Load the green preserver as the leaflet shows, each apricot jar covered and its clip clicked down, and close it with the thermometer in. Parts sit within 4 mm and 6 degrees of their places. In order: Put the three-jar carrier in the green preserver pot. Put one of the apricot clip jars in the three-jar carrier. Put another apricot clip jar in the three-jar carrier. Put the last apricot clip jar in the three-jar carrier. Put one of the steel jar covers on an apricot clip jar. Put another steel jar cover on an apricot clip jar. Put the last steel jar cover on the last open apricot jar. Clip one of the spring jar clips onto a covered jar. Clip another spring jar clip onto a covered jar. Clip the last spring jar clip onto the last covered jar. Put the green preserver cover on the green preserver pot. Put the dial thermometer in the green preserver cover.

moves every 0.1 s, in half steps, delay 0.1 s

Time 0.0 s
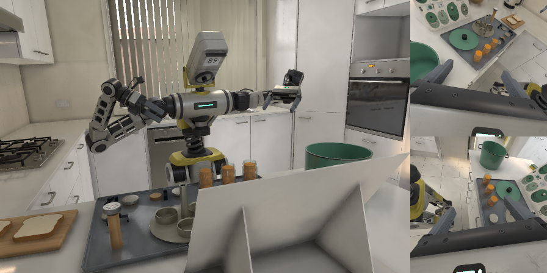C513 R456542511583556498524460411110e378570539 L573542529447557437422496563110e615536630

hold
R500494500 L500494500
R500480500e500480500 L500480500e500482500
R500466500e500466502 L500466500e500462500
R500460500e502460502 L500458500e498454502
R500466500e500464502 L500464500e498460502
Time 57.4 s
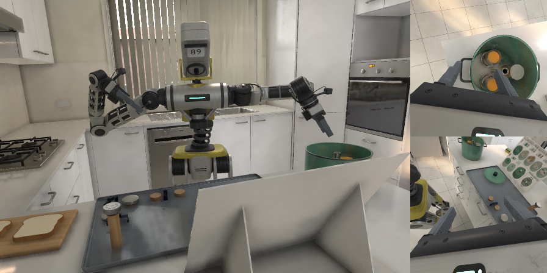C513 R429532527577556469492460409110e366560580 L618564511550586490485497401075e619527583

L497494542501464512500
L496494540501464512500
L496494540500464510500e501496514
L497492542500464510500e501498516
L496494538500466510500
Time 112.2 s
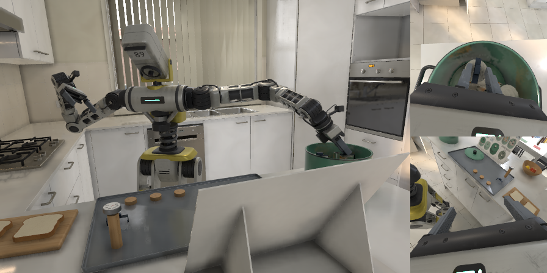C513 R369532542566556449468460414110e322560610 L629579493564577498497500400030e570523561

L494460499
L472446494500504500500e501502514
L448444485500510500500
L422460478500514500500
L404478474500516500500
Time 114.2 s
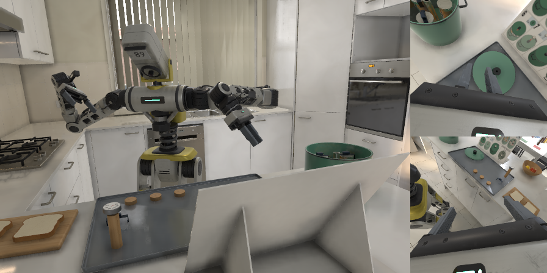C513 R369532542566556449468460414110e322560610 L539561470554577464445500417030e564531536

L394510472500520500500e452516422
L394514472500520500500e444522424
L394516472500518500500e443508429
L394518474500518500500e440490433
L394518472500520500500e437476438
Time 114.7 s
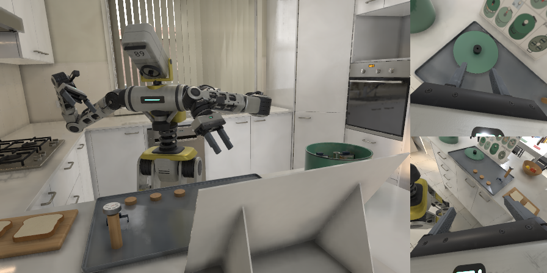C513 R369532542566556449468460414110e323560611 L511564463546577456431500428052e550534515

L394522472500520502500e437470444
L394526474500520502500e433474449
Re500500502 L396526476500520500500e428478454
L396528474500520500500e427490459
L396530474498520502500e422502464
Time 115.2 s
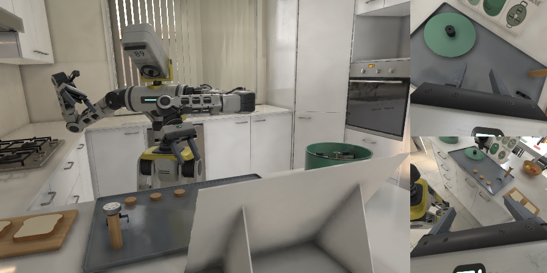C513 R369532542566556449468460414110e323560611 L483570456538577448419500441052e532528501

L396530476498520502500
L396530476500520500500
L394530476500520500500
L394530474500520500500
L396528474500520502500
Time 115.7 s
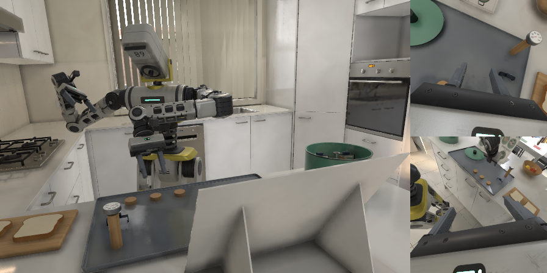C513 R369532542566556449468460414110e323560611 L455578449528577442410500456052e510530492

L403528476500518502500
L411526479498516502500
L429520483498514500500
L448514489500510500500
L474508493
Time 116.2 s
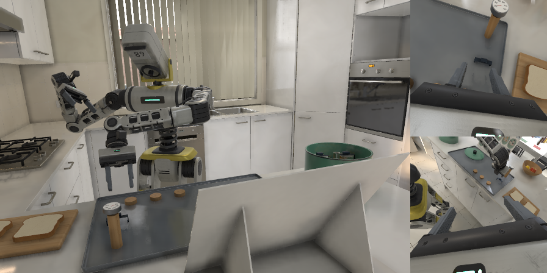C513 R369532542566556449468460414110e323560611 L430585443519577439404500470052e490534491

L491504498500502502500
hold
hold
hold
L504512489
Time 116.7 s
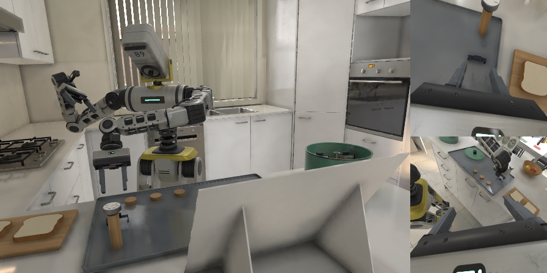C513 R369532542566556449468460414110e323560611 L427586442517577439404500473052e487535492

L508526480
L512536473500500498500
L512538469498500498500
L512536469
L510536471
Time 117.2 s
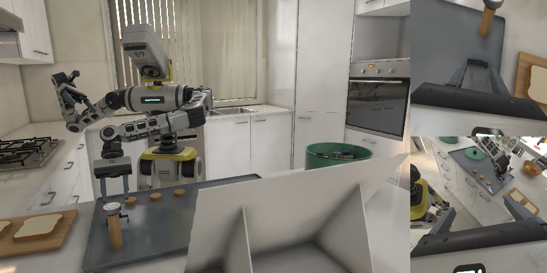C513 R369532542566556449468460414110e323560611 L429593437518577438404500473052e487538492

L509530474
L505526478
L504514489
hold
hold
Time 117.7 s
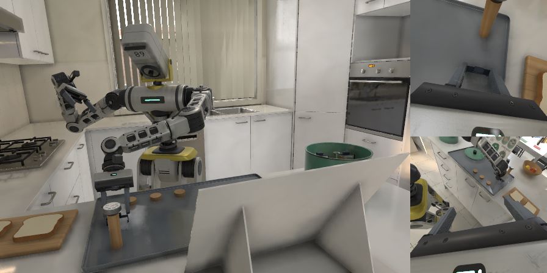C513 R369532542566556449468460414110e323560611 L431600431518576438404500473052e486542493

L500500500500500500460
L500500498500500500460
L500500500500500500460
L500500500
hold
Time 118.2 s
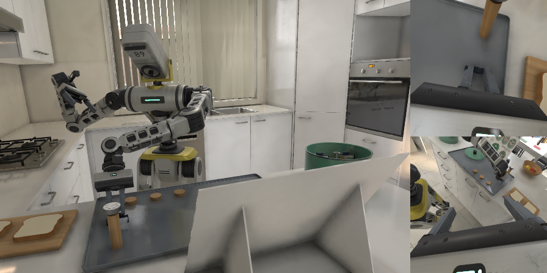C513 R369532542566556449468460414110e323560611 L431600431518576438404500473023e486542493

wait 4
L500500502
hold
hold
L500500500
hold
L500496500
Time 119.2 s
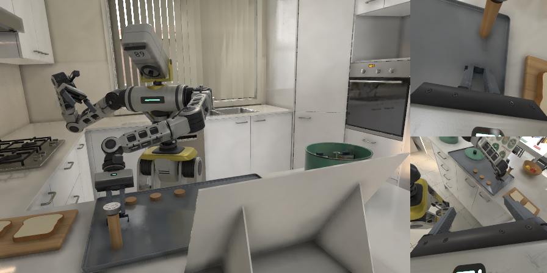C513 R369532542566556449468460414110e323560611 L431600431518576438404500473023e486542493

L500478500
L504458501
L524442505
L545438510500502500500e562458493
L573446517500504500500
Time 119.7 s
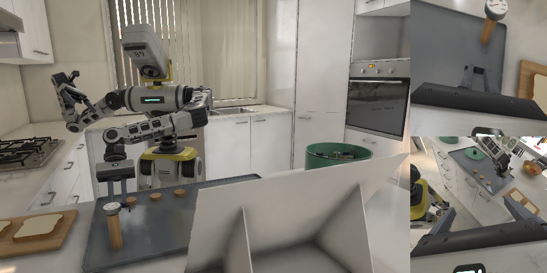C513 R369532542566556449468460414110e323560611 L434591432517576437404500473023e489538492

L591462521502504500500
L599472523502504500500
L599474523500504500500
L600472525500504500500
L600472525502504500500
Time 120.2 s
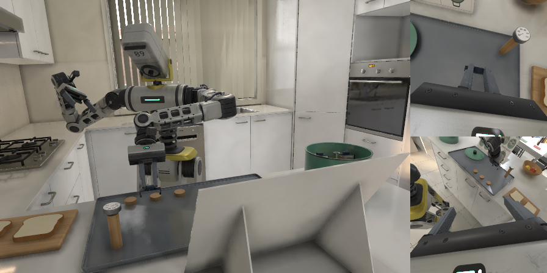C513 R369532542566556449468460414110e323560611 L458581437514576437403499477023e516531494

L599474523502504498500
L599474523500506498500
L599474523500506500500
L602474525502504500500e587488571
L600476525502504500500e580488577
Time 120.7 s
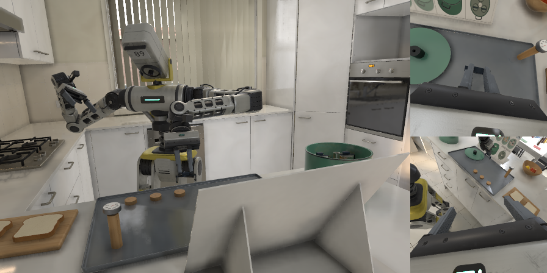C513 R369532542566556449468460414110e323560611 L485573444511576436402500482023e542528507

L599478523500504500500
L601480523500504500500
L602480525500506500500
L600480525500506500500
L600482525500504500500
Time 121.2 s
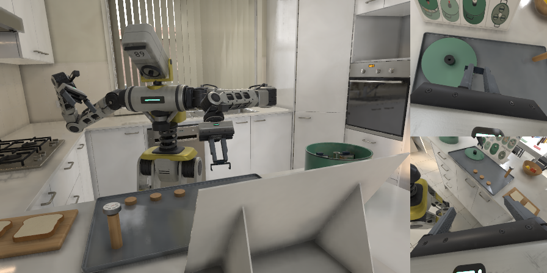C513 R369532542566556449468460414110e323560611 L512568451508576436401500487023e561527530

L601484523500504500500
L601486523500504500500
L602488525500504500500
L602490525502506498500e510514576
L602490525e506520566
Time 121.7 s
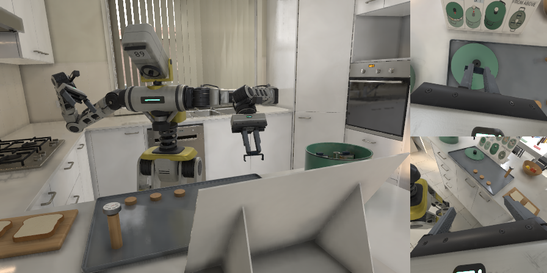C513 R369532542566556449468460414110e323560611 L539564457506577436400500491023e569529553

L604492524500504500500
L604494524500506500500
L602494525500506500500
L602494525500504498500
L602494525500504498500e498508527
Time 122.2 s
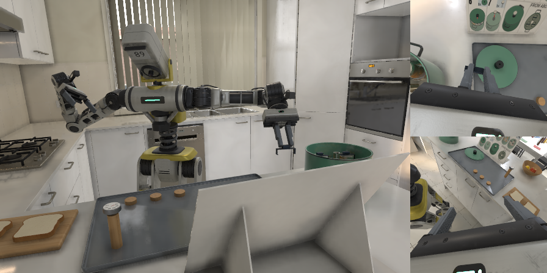C513 R369532542566556449468460414110e323560611 L566562464502577436400500496023e570533569

L604494524500506500500e498512517
L602496525e499510504
L595496524500504498500e500504500
L587496522500504498500e502502489
L569496517
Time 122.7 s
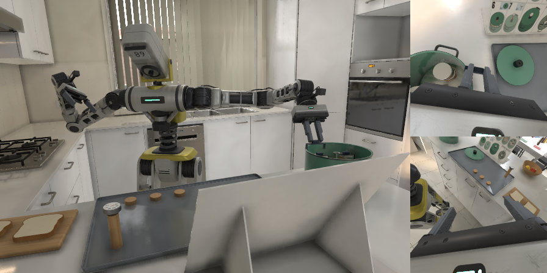C513 R369533542566556449468460414110e323560611 L592560470500576435400500500023e570535572

L550498512502502500500
L526500507
hold
hold
L520498500
